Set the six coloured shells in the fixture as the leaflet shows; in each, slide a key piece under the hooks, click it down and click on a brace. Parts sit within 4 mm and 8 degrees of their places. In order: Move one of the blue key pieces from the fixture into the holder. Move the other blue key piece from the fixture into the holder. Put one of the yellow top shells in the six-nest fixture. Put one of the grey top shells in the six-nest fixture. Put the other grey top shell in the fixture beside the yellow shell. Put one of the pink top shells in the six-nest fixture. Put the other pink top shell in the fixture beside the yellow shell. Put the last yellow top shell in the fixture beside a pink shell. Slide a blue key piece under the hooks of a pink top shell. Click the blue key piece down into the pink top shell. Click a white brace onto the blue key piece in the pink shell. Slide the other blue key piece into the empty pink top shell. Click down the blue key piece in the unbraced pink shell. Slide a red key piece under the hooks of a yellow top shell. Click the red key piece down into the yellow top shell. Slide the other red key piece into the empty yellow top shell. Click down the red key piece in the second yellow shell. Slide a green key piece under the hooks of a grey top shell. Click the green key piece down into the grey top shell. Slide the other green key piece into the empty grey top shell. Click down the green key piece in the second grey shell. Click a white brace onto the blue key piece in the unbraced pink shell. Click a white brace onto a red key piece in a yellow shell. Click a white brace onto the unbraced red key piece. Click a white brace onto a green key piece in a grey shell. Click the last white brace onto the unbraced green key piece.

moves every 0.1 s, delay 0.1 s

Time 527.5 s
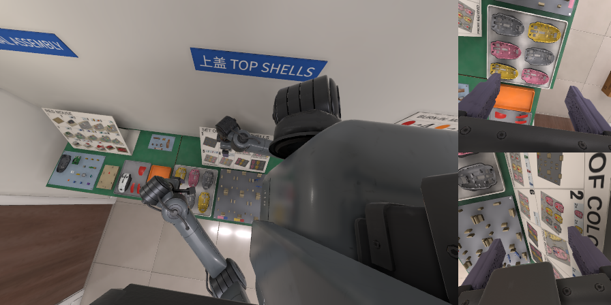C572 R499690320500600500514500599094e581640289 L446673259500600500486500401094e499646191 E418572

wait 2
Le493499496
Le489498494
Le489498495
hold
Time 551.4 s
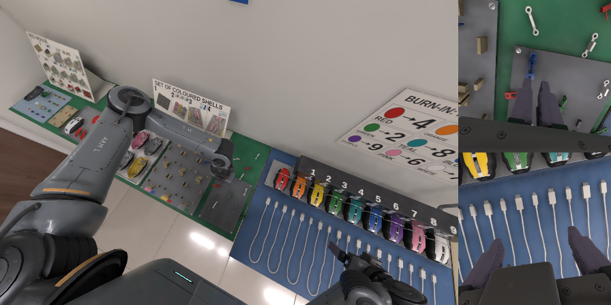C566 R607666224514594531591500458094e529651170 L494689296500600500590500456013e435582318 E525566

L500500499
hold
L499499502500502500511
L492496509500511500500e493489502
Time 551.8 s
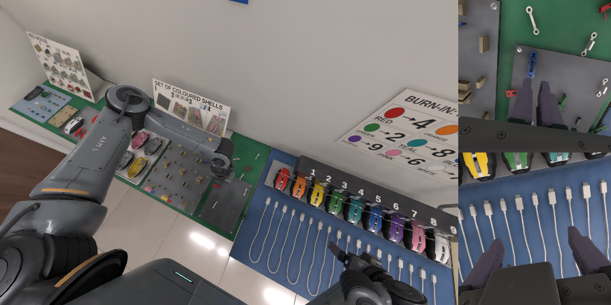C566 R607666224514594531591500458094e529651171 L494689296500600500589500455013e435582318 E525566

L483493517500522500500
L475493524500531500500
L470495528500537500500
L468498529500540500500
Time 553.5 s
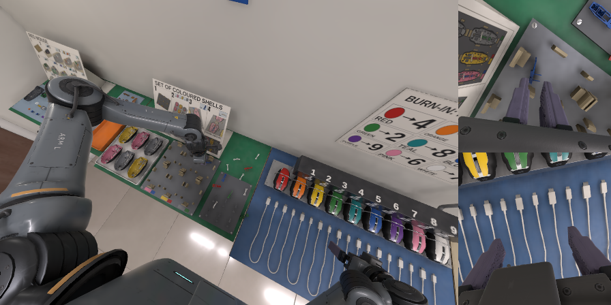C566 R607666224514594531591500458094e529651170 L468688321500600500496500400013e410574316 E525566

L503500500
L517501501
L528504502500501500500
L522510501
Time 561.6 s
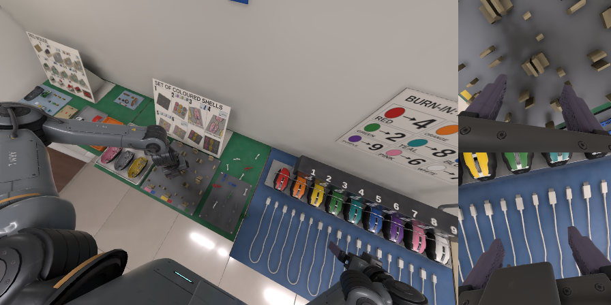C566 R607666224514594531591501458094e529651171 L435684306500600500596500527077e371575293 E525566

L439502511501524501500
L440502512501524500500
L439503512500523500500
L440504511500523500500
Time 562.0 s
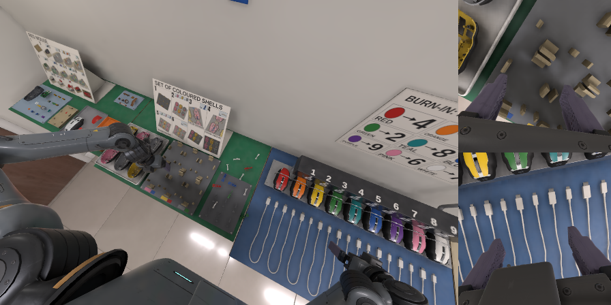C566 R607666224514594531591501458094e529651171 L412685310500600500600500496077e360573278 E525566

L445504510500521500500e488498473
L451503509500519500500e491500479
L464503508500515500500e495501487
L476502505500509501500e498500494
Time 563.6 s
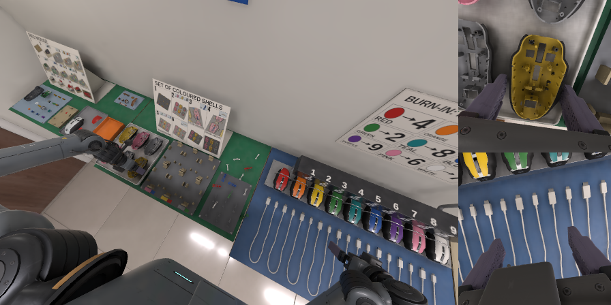C566 R607666224514594531591500458094e528651170 L379695313500600500591500458077e354572267 E525566

hold
L500500500500500500485
L500500500
hold
hold
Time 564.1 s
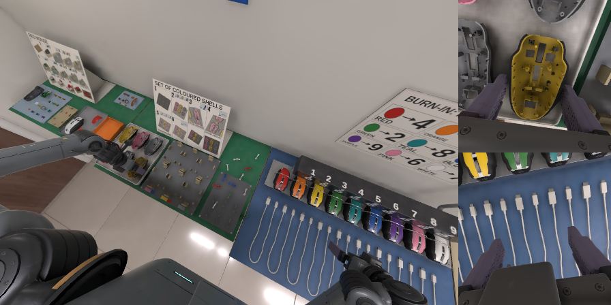C566 R607666224514594531591500458094e529651170 L379695313500600500591500458075e354572267 E525566

hold
hold
L500498500
L500492500500500500496
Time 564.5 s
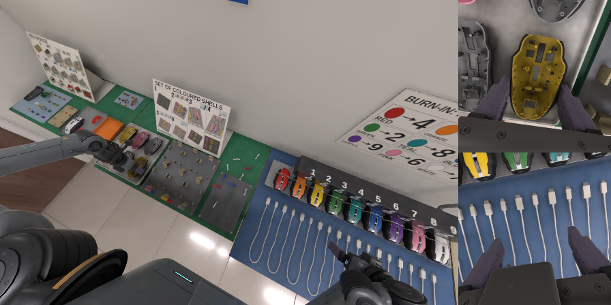C566 R607666224514594531591500458094e528651170 L379695313500600500591500458066e354572267 E525566

L500486500
L500480500
L502477499
L514483494
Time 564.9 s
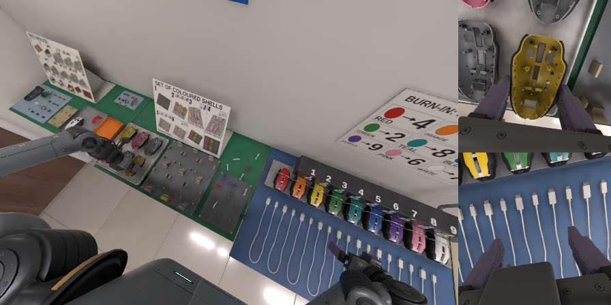C566 R607666224514594531591500458094e529651171 L379686313500600500591500458066e352571261 E525566

L527490489
L540494484
L547495481500501499500
L549497480
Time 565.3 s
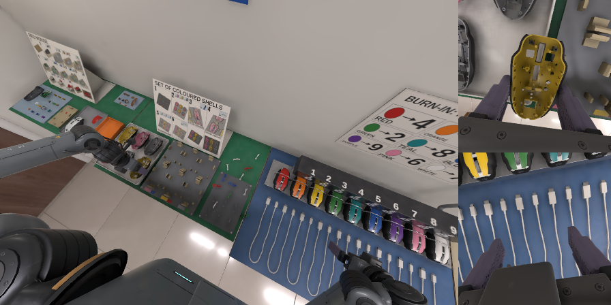C566 R607666224514594531591500458094e528651170 L393683307500600500591500458066e352571262 E525566

L549499479
L549501479500501500500
L548504480
L545506482
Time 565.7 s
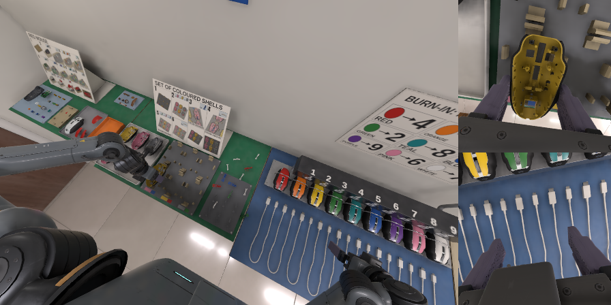C566 R607666224514594531591500458094e529651170 L417683297500600501590500456066e358573276 E525566

L539507484
L529506488
L519504492501501499500
L509503496
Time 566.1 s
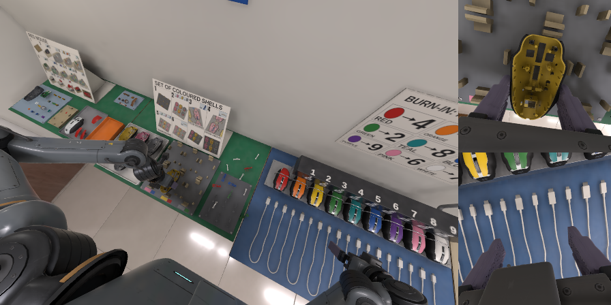C566 R607666224514594531591500458094e528651170 L430686291501600501590500456066e367577288 E525566

L502501499500500500500
hold
hold
L501506499
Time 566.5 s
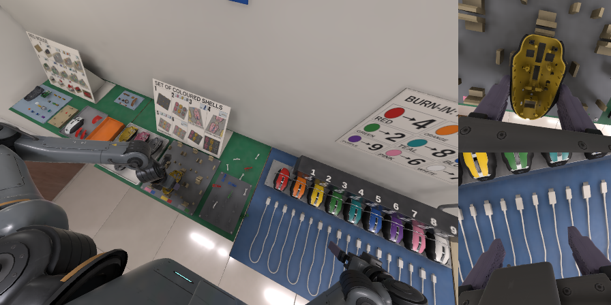C566 R607666224514594531591500458094e529651170 L431686291501600501590500456066e367577288 E525566

L501511498500499500500
L501512499
L500511500
L500510500
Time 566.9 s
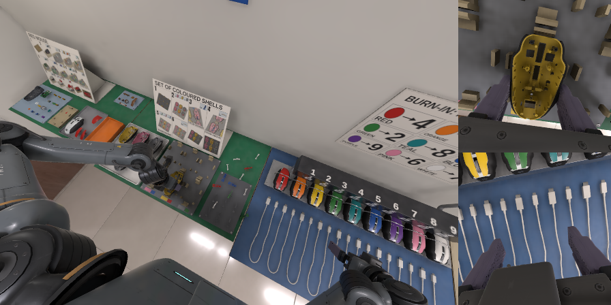C566 R607666224514594531591500458094e528651170 L432690291501600501590500457066e369578290 E525566

L500508500
L500504500
hold
hold
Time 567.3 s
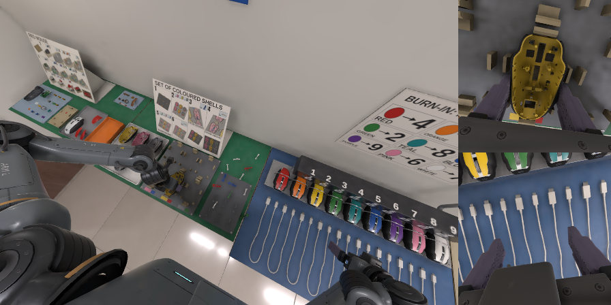C566 R607666224514594531591500458094e529651170 L431693291501600501590500457066e370580291 E525566

L500500500499500500511
hold
hold
hold
hold
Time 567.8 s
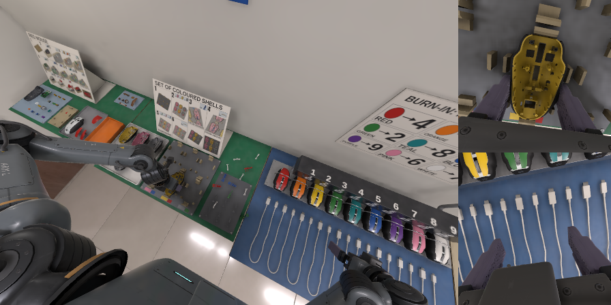C566 R607666224514594531591500458094e529651170 L431693291501600500590500457066e370580291 E525566

hold
L500495500
L500486500
L495483508
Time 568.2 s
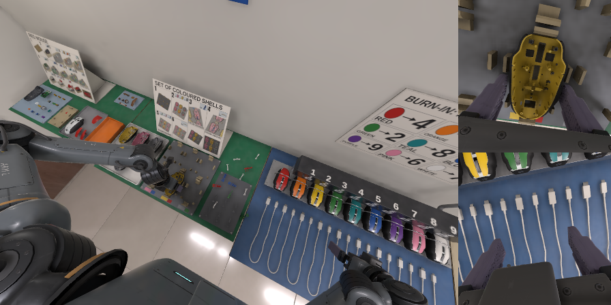C566 R607666224514594531591500458094e528651170 L432692291501600500590500457077e369579290 E525566

L485487522500501500500
L476491537
L469492546500501501500
L467493551500502500500
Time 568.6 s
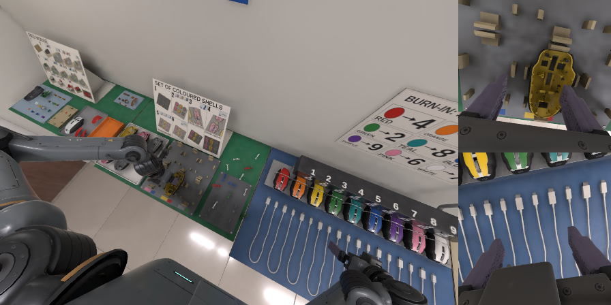C566 R607666224514594531591500458094e528651171 L426686300501600501590500456077e365576286 E525566

L466496553
L465498553500501501500
L466501553500501501500
L468503550500501500500e510499515
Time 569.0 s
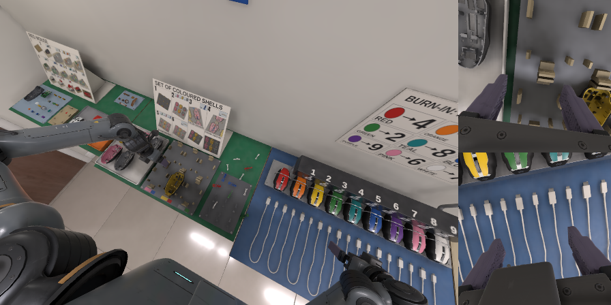C566 R607666224514594531591500458094e529651171 L411684323500600500589500454077e363574284 E525566

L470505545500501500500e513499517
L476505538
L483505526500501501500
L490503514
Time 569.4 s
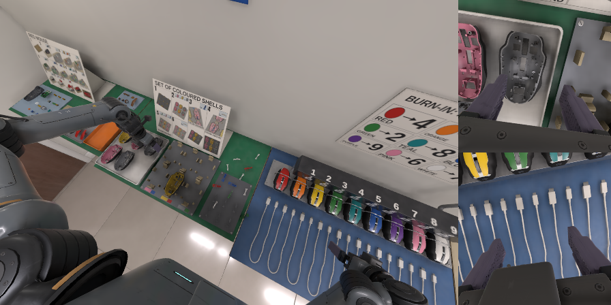C566 R607666224514594531591500458094e529651170 L398686343501600500588499453077e369574290 E525566

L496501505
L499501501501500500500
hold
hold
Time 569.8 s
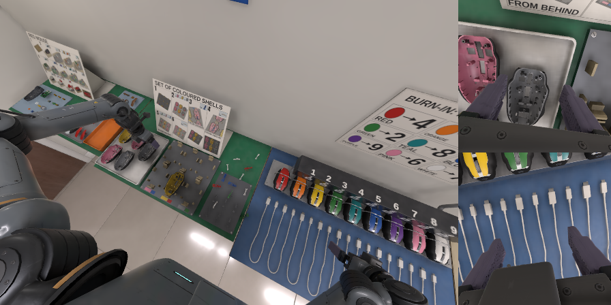C566 R607666224514594531591500458094e529651170 L395687347500600500588500452077e370574292 E525566

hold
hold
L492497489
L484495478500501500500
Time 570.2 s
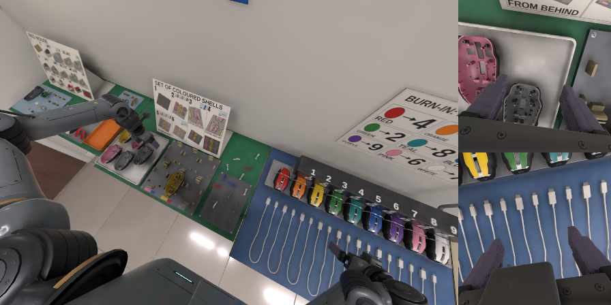C566 R607666224514594531591500458094e529651170 L395687346500600500588500452077e368574290 E525566

L478497472
L478500472500501500500
L483502477500501500500
L489505485
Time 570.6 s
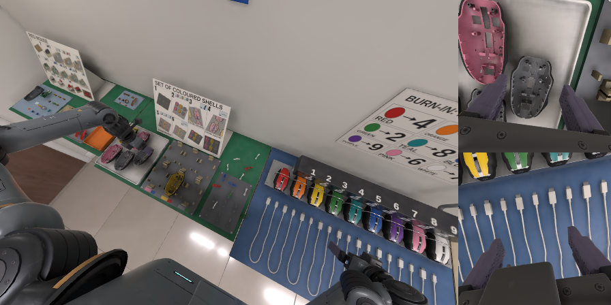C566 R607666224514594531591500458094e529651170 L387686336500600500587500451077e362573281 E525566

L495511493
L499517498
L500517500
L500514500
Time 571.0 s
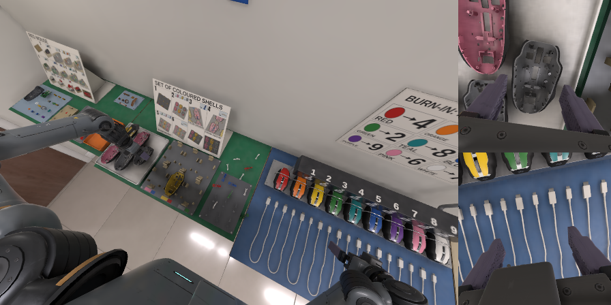C566 R607666224514594531591500458094e529651170 L384691332500600500587500450077e361573280 E525566

L500508500
hold
L500500500
hold
L500499500
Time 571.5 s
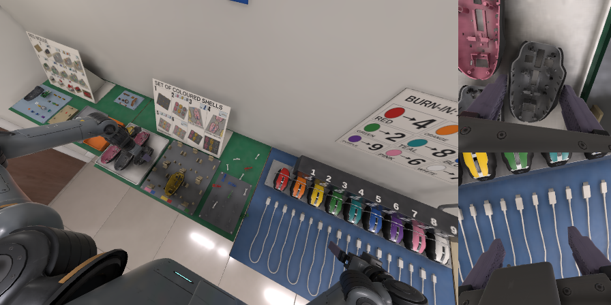C566 R607666224514594531591500458094e529651170 L384694332500600500587500450077e362574281 E525566

L500495500
L500491500
L500487500
L501485501
